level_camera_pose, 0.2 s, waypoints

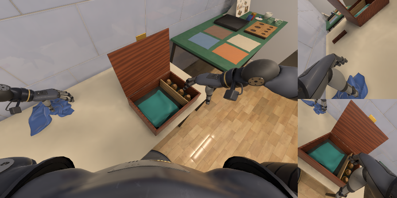R 220 401 283, 0 100 0, -71 -1 70, 96, tips 15 -13 123, 21 106 124, 4 106 125, -13 106 122, -28 104 102. L -509 540 305, 1 100 0, -78 1 -63, 94, tips 15 7 125, 21 -101 126, 4 -103 125, -13 -103 122, -28 -101 104. Base. Head 0 57. Camera 623, 0 84 54, 100 0 0
R555600321500600500429499570096t500500500i500500500m500500500r500500500l500500500 L373635326501600500422501437094t500500500i500500500m500500500r500500500l500500500 B500500500 E500500

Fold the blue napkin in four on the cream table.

L373635326501600500431501428084t500492501i500504500m500504500r500504500l500502501
